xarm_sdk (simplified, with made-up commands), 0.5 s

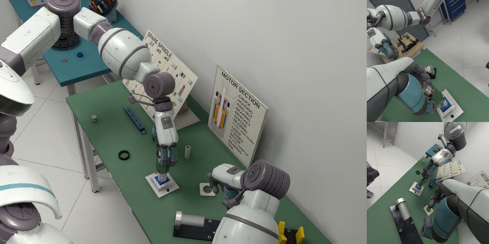R 639 -286 218, 0 1 -100, 4 100 1, 12, tips 24 35 133, 26 81 135, 9 55 93. L 591 -21 173, -1 0 -100, 17 99 0, 47, tips 22 -23 154, 34 -90 155, 9 -90 155. Base. Camera 162 -707 1143, 42 57 -70, 84 -54 7
right.set_servo_cartesian([639.5, -285.7, 217.7, 179.5, -0.2, 177.6])
right.set_gripper_position(88)
right.move_thumb(24.1, 35.0, 133.4)
right.move_index(25.8, 81.1, 135.2)
right.move_middle(8.8, 54.5, 92.8)
left.set_servo_cartesian([591.0, -21.0, 173.0, -179.9, -0.8, 170.3])
left.set_gripper_position(335)
left.move_thumb(22.3, -22.9, 153.6)
left.move_index(33.9, -90.2, 155.3)
left.move_middle(9.3, -90.3, 155.0)
base.move(0.0, 0.0, 0.0)

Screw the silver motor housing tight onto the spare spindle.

right.set_servo_cartesian([639.1, -286.1, 218.1, 179.5, -0.1, 177.6])
right.set_gripper_position(90)
right.move_thumb(24.0, 34.4, 132.7)
right.move_index(25.7, 80.9, 135.2)
right.move_middle(8.8, 54.8, 92.3)
left.set_servo_cartesian([590.2, -21.3, 173.1, -180.1, -0.6, 199.7])
left.set_gripper_position(397)
left.move_thumb(21.6, -20.4, 152.6)
left.move_index(33.9, -95.5, 154.3)
left.move_middle(9.3, -96.4, 155.0)
base.move(0.0, 0.2, 0.0)
